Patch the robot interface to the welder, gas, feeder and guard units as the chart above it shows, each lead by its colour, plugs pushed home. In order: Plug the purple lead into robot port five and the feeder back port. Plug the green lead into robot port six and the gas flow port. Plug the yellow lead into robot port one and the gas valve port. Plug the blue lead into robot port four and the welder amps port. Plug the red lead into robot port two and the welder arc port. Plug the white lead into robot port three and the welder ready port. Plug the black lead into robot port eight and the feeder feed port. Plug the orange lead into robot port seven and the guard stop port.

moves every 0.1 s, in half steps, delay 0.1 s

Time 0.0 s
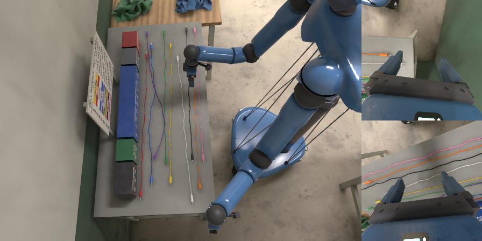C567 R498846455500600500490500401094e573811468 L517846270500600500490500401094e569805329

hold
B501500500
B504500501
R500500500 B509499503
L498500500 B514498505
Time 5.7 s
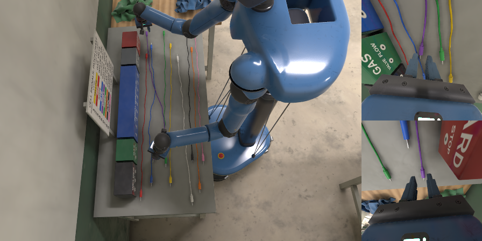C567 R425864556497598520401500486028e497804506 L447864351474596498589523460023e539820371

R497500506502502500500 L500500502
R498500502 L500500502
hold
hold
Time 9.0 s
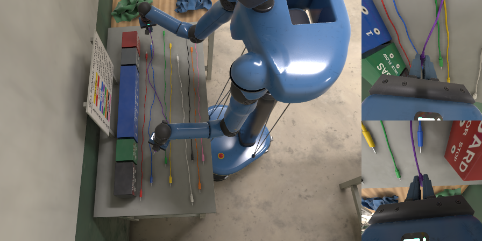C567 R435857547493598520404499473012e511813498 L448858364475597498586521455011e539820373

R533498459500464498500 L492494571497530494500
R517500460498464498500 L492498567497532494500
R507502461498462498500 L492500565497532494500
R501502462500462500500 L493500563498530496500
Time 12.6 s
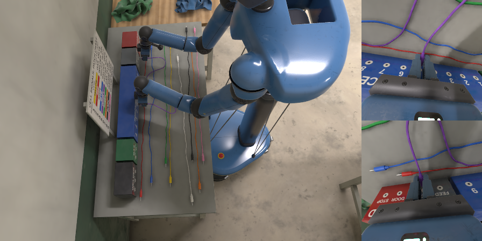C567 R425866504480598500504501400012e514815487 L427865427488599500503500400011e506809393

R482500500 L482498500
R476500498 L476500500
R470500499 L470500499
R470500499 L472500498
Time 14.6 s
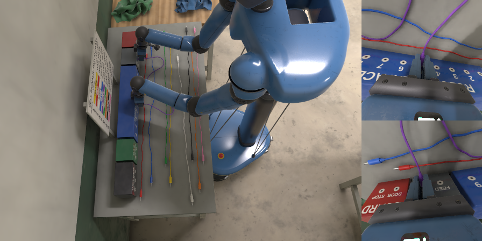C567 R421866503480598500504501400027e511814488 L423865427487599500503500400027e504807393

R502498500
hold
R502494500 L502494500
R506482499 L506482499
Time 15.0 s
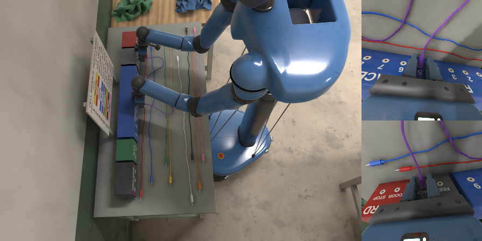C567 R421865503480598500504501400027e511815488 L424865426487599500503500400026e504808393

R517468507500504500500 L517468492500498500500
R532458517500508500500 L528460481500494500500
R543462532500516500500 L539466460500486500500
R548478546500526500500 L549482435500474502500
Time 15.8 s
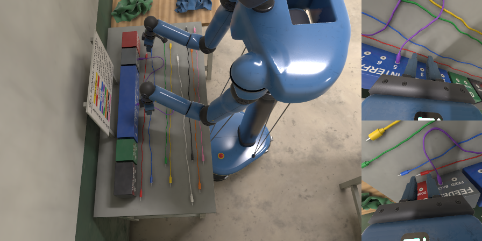C567 R435857517481598506473500404027e520817489 L438857407487599496531500405026e520816382

R517502539500536500500 L519502440498462502500
R515502537500538500500 L519502442498462500500
R515502537502538500500 L519500444498462500500
R515500535502536500500 L517500444498462502500
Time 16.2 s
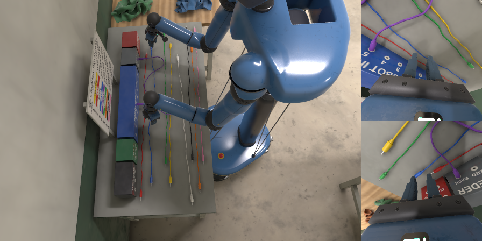C567 R439857526483598511447500415027e521817490 L443857394487599491557500418026e526818379

R517500535500536500500 L517502444498462502500
R515500537500538500500 L519502444498462500500
R515502537500538500500 L517500444498462500500
R515502537500536500500 L517500444498462500500
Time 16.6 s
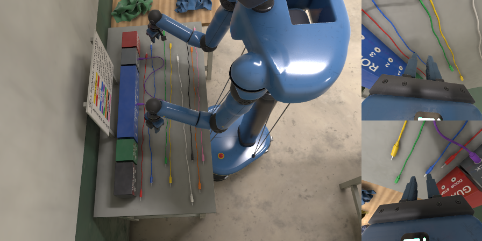C567 R442857534487598515425500434027e521817492 L446857382489599487579500438026e530819376

R515500537500536500500 L517502444496462500500
R515498537502538500500 L517502444496464502500
R515502537502538500500 L519502442498464502500
R517504537500536500500 L519504440498462500500
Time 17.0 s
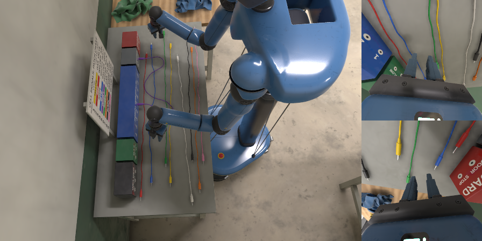C567 R446858542492598519409501458027e519816494 L450858369493598483593501463026e532819374

R518508541500536500500 L521510438498462500500
R520514544500536500500 L524516434498464500500
R520520542502532500500 L524520436496468498500
R519522536502526500500 L521520444496474498500
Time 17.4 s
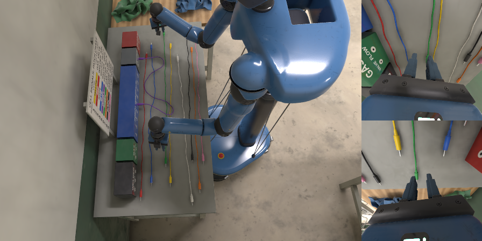C567 R450860551497598520401500485027e518816497 L455861355498598481600500491026e534820372

R514516525500516500500 L516516458498482500500
R509510515500508500500 L510510475
R505504508500504500500 L505506490500496500500
R502502504 L502502496
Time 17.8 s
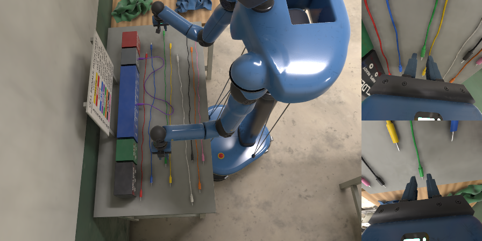C567 R453864556500598520400501496027e518815499 L458864347501598480600500502026e536820372

R500500502500502500500 L500500498
hold
R500500500
hold
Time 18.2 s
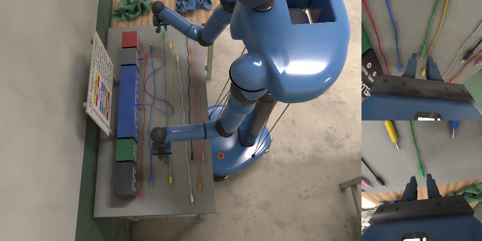C567 R453864556500598520400501497027e518815499 L458864347501598480600500503026e536820372

hold
R502508500 L500510500500498500496
R502520500 L500520498
R500532500502500502500 L502530498498498500500
R500538500 L502538500498498502500
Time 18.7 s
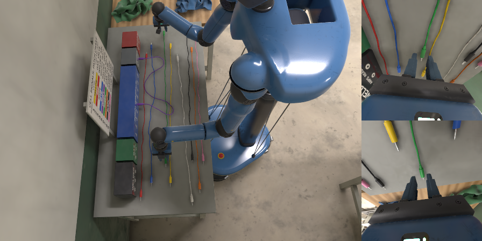C567 R453867556500598521400500497027e518815498 L458867346501598479600500504022e536820372

R500534500 L500534500
R500526500 L500526500
R500516500 L500516500
L500508500
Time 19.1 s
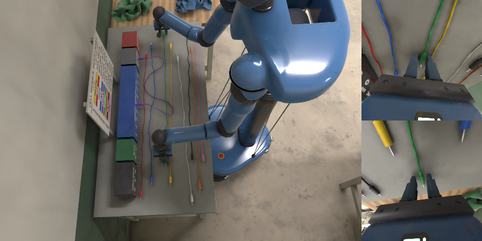C567 R453874556499598521400500497027e519816498 L458874346500598479600501505022e537820372

hold
R500500500 L502500500
R500500500500500500473 L502498500500500500478
hold
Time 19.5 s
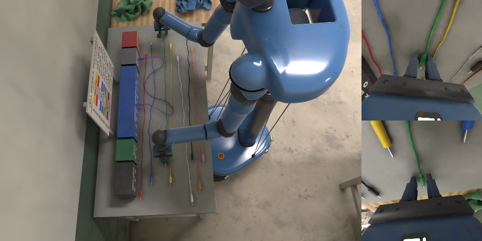C567 R453875556499598521400500497027e519816498 L458875346500598479600501505022e537820372

L500500500
hold
hold
hold
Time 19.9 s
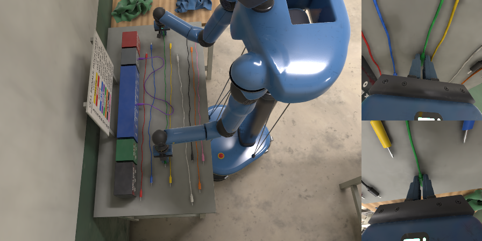C567 R453874556499598521400500497011e519816498 L458875346500598479600501505012e537820372

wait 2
R502488496 L500488504
R501472490 L499472506
R498454474500496500500 L497454510500504500500
R494442454500490500500 L491442513500510500500
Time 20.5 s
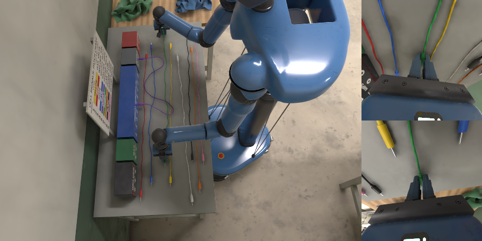C567 R453869554499598521400500496011e520816497 L458869348500598479600501503012e537820372

R488448431500480500500 L485448511500520498500
R482462411498474498500 L481460508500528498500
R481474399498470498500 L478472506500532500500
R483480397500466500500 L478480506502534500500
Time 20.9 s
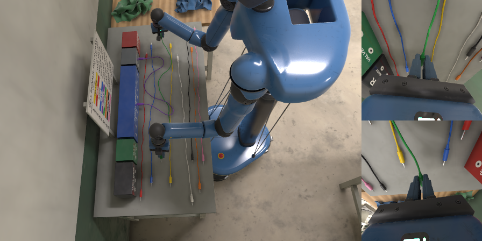C567 R449859533495598521403500474011e523818490 L453859350496598479598500480012e534820372

R485486397500464500500 L481484508502536500500
R487490399498462500500 L485488507500536500500
R489494403498462500500 L489494509500536500500
R492498406498462500500 L491498511500536500500
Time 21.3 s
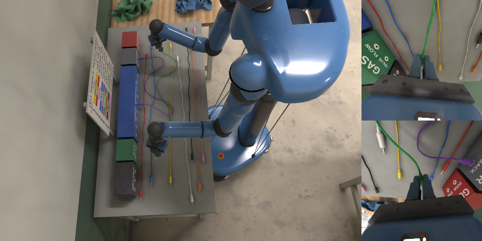C567 R446857513489598519413500451011e528819485 L450857352491598481590500457012e532819372

R492502408498462500500 L491502511500536502500
R494502410498464500500 L491502509500536502500
R494502410500464500500 L491500509500536500500
R494502410500462500500 L493500511500536500500
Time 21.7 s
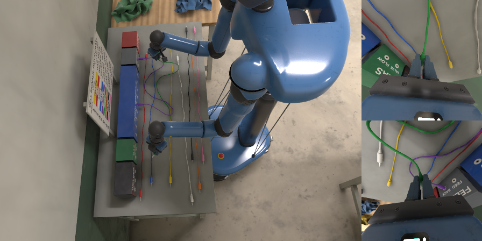C567 R445857493485598515430500429011e531820482 L448857354486598484575500434012e534820372

R492502410498462500500 L493500511500536500500
R492500410498464500500 L491502509500536500500
R492500410500464500500 L491502509500536500500
R494502410500462500500 L491500509500536500500
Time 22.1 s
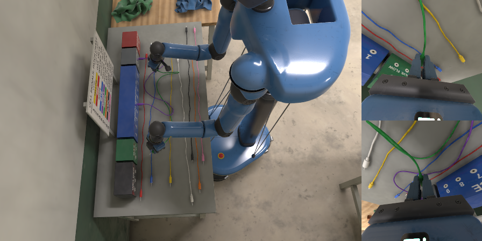C567 R443857471481598510456501410011e531820479 L446858356482598489551500414012e534820372

R492502412498462498500 L491500511500536500500
R490502415498464498500 L489502511500536500500
R487506419498466500500 L485506509502534500500
R481512423498468500500 L481510510502532500500
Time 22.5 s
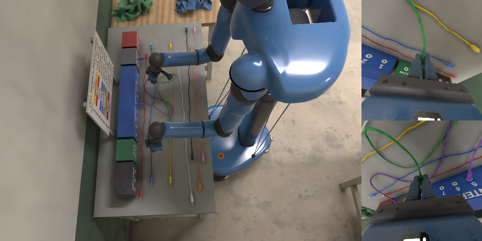C567 R441858454480598505479500402011e527819476 L444858358480598494529500404012e533819372

R472516430498470500500 L473516510500530500500
R467522441500474500500 L465522511500526500500
R464524455500480500500 L461524509500522500500
R465522469498486500500 L462522507500516502500
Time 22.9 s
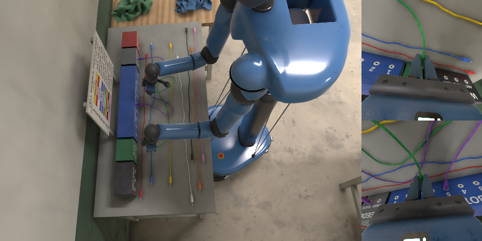C567 R434863441480598501499501400011e519817471 L436863361479598499509501400012e527818371

R476514482498492502500 L474516504500510502500
R487506491500496502500 L488508503
R496502496 L494502503500502500500
R500500498
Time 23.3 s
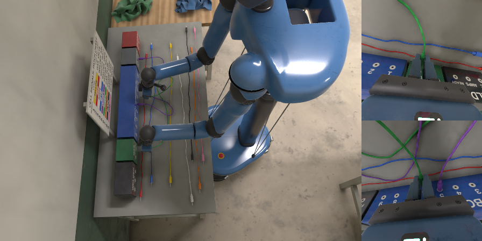C567 R430865438479598500503500400011e516816470 L432866361479598500503501400012e524818371

R500500500 L500500500
hold
hold
R494500501 L494500499498500500500
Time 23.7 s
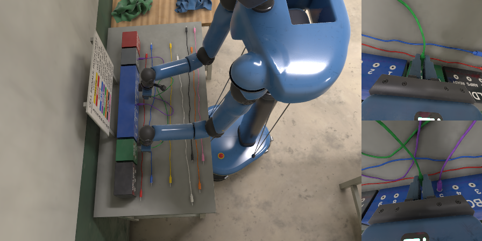C567 R430866438479598500503500400011e516816470 L432866361479598500503501400012e523817371

R488500501 L488500499
R486500499 L486500499
R484500499 L486500501500502500500
R486500499 L486498501
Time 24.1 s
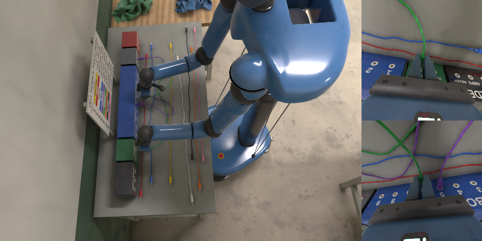C567 R427866438479598500503500400011e513815469 L429866361479598499503500400012e521817371

R486498499 L486498499
R482498500498498500500 L480500500
R476500498 L472500500
R472500498500500500500 L470502501
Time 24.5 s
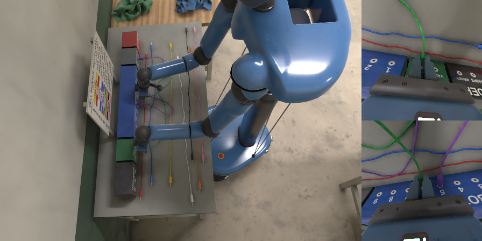C567 R424866438480598499503500400011e510813468 L426866361480598499503500400012e517815370

R470500499 L470502499
R470500499 L470502499
R468500497 L472502498
L474502500
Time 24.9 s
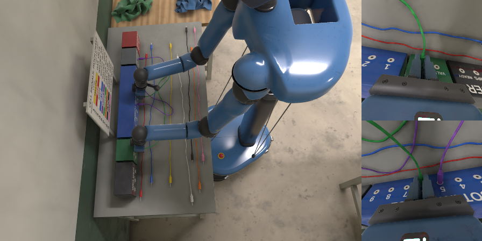C567 R422866438481598500503500400011e506812467 L425866361481598499503500400012e514814370

hold
hold
hold
R484500497 L484502499
R494500499 L492502501
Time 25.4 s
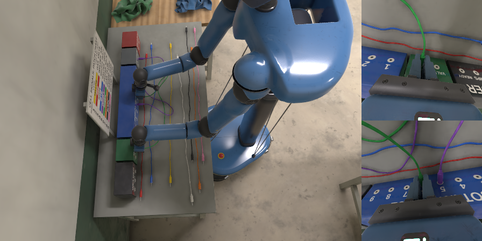C567 R422866438481598499503500400011e507812467 L425866361480598499503500400012e514814370

R500500500 L500502500
R506500499 L504502502
L504500502
L504500502
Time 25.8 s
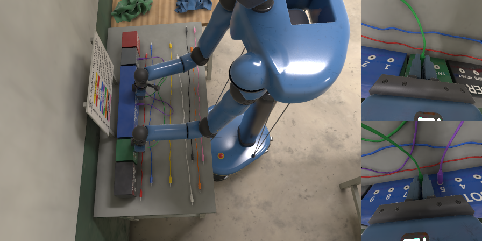C567 R422866438479598499503500400011e509813468 L425866361479598499503500400012e516815370

hold
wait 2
R506498499500500498516 L506500501500500498515
hold
hold
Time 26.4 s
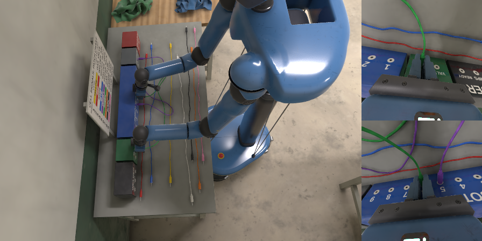C567 R422866438479598499503500400011e509813468 L425866361479598499503499400012e517815370

hold
hold
R502500500
R502494500 L502494500
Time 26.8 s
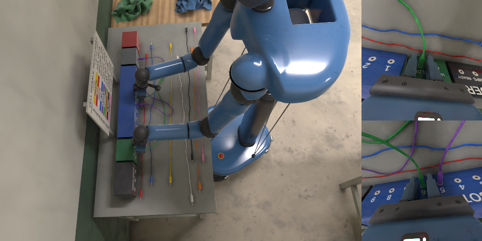C567 R423865438479598499503500400027e509813468 L426866361479598499503500400027e517815370

R506482501 L504482500
R515468509500502500500 L516468497500496500500
R526458522500506500500 L533458487500492500500
R538464547500514500500 L546464476500484500500
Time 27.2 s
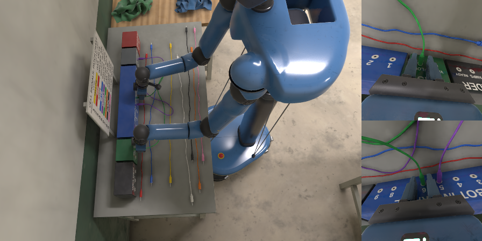C567 R426859440480598499501500400027e512814469 L429860360479598498506500400027e520816370

R545482572500522500500 L551480465500474500500
R544494588500530500500 L549494462500466500500
R540500591500536500500 L541500462500464500500
R536502585502538500500 L533502465500464500500
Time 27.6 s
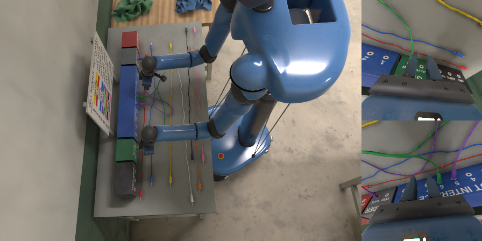C567 R436857458479598503480499402027e523818476 L440857352480598494529500404027e528818370

R531502576502538500500 L527502467500462498500
R526500570500538500500 L523502470500462498500
R524502568500540500500 L521500470500462500500
R526502566502540498500 L522500472500462500500
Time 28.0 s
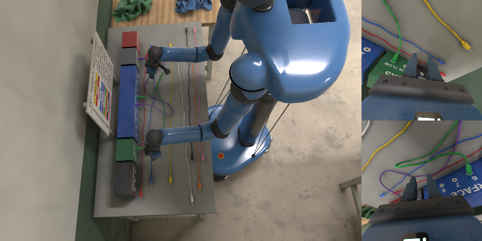C567 R442857474481598509452499413027e530820479 L445857345483598489555500417027e531819370

R524500566502538500500 L522500472498464500500
R524502566500538500500 L524502472498464500500
R524502566500538500500 L524502472500462500500
R524500564502538500500 L522500472500462500500
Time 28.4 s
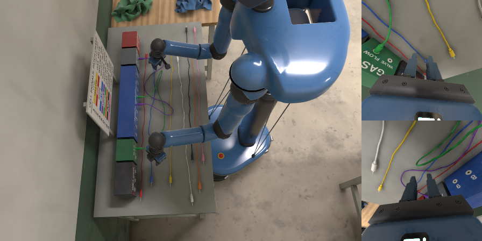C567 R447857487485598513431499428027e534820481 L449858339486598484574500433027e533819369

R524500564502538500500 L522500472500464500500
R524500566500538500500 L521502470500464498500
R524502566500538500500 L521502470500462498500
R524502566502538500500 L524502472500462500500
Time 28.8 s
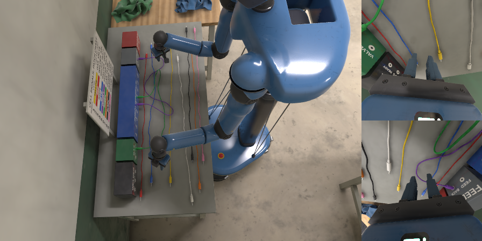C567 R452858502489598517413499451027e535820482 L454858333491598481590500457027e533819369

R526504570502538498500 L524504472500464500500
R529510576500538498500 L525508468498464500500
R529516582500538500500 L529514465498464500500
R529520576502532500500 L529520467500468500500
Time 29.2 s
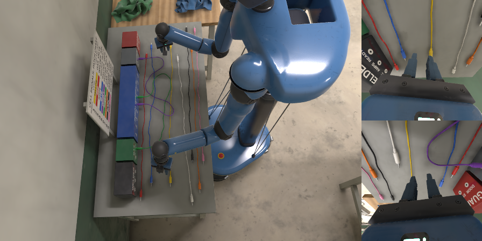C567 R458859518495598519402500479027e535820484 L460860326497598479599500484027e534819368

R526520562502524500500 L524520472500476500500
R518516545502516500500 L518518478500484500500
R510510525502508500500 L511512487500490500500
R505504512500504500500 L505506493
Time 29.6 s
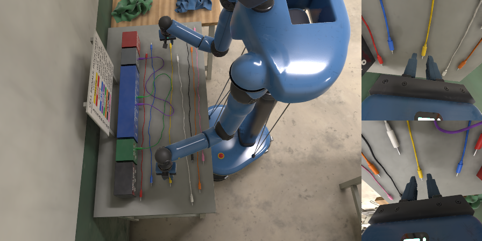C567 R463864530499598521400500496027e535820485 L465864320500598479600500502027e535820368

R503502506500502500500 L504502498500498500500
hold
hold
hold
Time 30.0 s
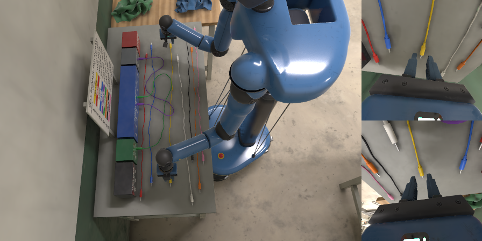C567 R463864531499598521400500497027e535820485 L465864320501598479600500503027e535820368

R500510500 L502510502
R502520500 L502520502
R502530500500498500500 L502530504500502500500
R502538500 L502536504
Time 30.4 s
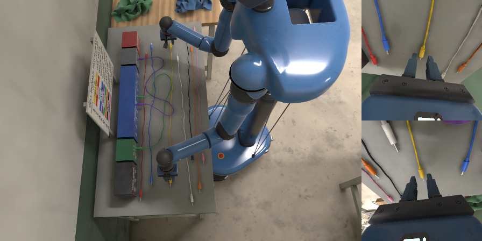C567 R464868531499598521400500496027e536820485 L465868320501598479600500502027e536820368

R502534500 L502534504
R500526500 L500526502
R500516500 L498516500
R500506500
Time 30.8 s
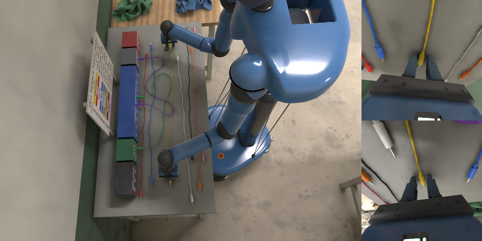C567 R464874531499598521400500496027e536820484 L466875321501598479600500502027e537820369

L500500500
R500500500
R500500500500500500473 L500500500498500500473
hold
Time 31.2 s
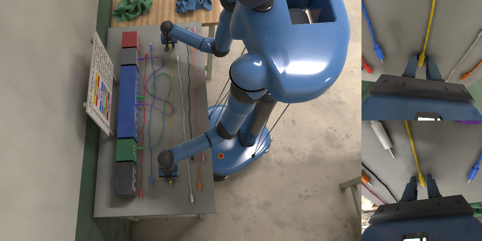C567 R464875531499598521400500496027e536820484 L466875321500598479600500502027e537820369

hold
hold
hold
hold
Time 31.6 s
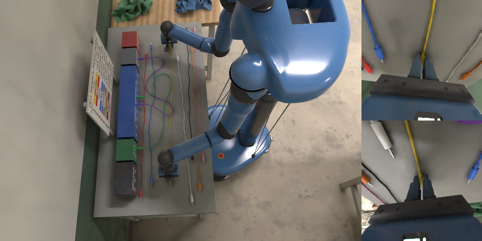C567 R464875531499598521400500496011e536820484 L466875321500598478600500502012e537820369

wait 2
R500488496 L500490502
R499472490 L500478504
R498454476500496500500 L497460510500504500500
R494446456500492502500 L493448517502508500500
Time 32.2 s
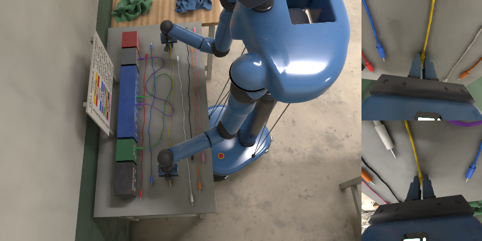C567 R464870530499598521400500495011e537820484 L466871322500598478600500501012e537820369

R488452433500486502500 L487450517502514500500
R482466413498482502500 L479458516500520500500
R479476401498478504500 L473468516500526498500
R477482398498476504500 L474476518500530498500
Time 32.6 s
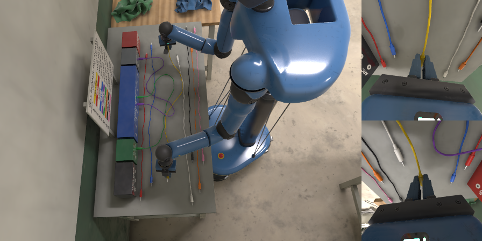C567 R460861514494598521401498484011e540820482 L462861325497598479599500489012e535820369

R479484397498474504500 L476484518500532500500
R481486399496472504500 L477488518500532502500
R483490397496472504500 L481490518502532502500
R483494395496470504500 L485494517500532500500
